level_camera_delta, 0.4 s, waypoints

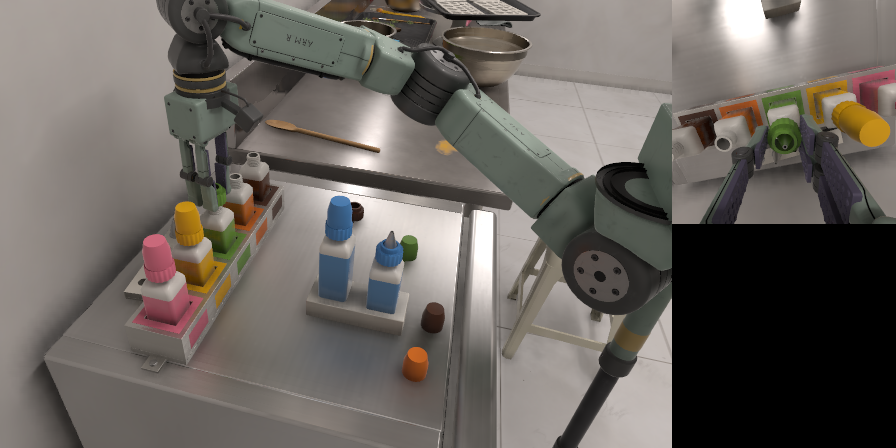R -159 391 617, 0 100 0, -46 0 -89, 34. Base. Camera 538, 3 58 81, 100 -5 0

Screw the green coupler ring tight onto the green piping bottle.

R500505499500500500491 B500500500
